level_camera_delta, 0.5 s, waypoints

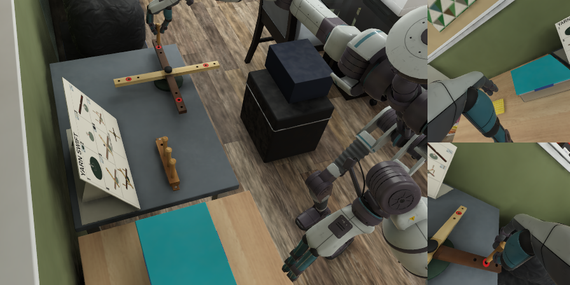R -157 1058 1439, -6 100 -4, -99 -6 -10, 3, tips 22 46 153, 34 73 155, 9 65 154. L 297 864 366, 0 100 0, 82 0 57, 119, tips 22 14 152, 30 -130 154, 6 -130 154. Base. Camera 1210, 6 78 62, 100 -8 0

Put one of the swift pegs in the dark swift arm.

R501513501500500500497t502509498i498491497m500501501 L500500500 B500500500
